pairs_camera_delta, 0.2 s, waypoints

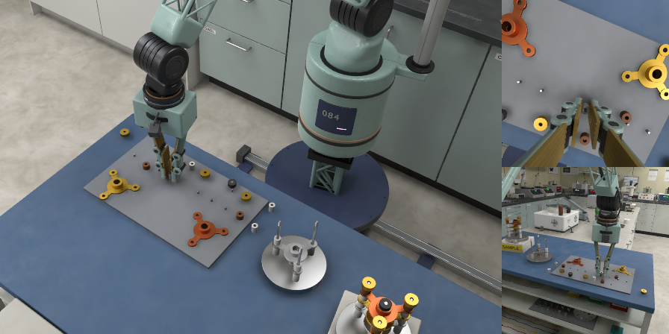R -197 9 1416, -4 68 73, -93 -29 22, 13. Base. Camera 1939, 4 -69 -73

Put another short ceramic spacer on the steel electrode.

position x=+2 y=-10 z=-11 rotation rx=-0.1 ry=+0.0 rz=+0.0 grip=-13 | base forward=+0 left=+0 turn_left=+0.0
